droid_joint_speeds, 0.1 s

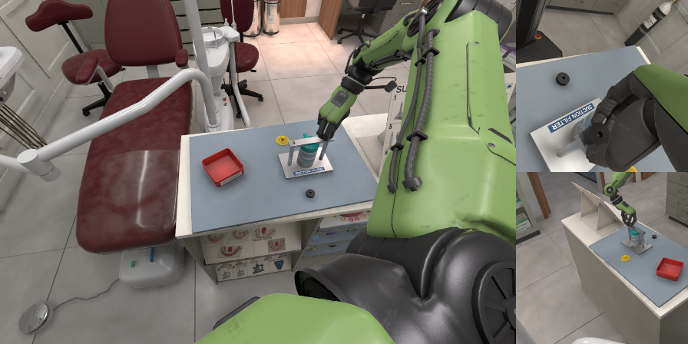R joints -64 127 58 75 33, 437 -492 150, 6 -5 -100, -17 98 -6, 19, tips 15 29 124, 24 64 125, 6 62 125, -10 42 56. Torso joints 706. Base. Camera 113 -38 652, 50 -30 -81, -52 -86 0

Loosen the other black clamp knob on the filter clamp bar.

[0.00, 0.00, 0.00, 0.00, 0.00, 0.96, -0.010, -0.098, 0.029, 0.002, 0.047, 0.009, 0.008, 0.046, 0.019, 0.000, -0.003, -0.010, 0.000, 0.000, 0.000, 0.00]
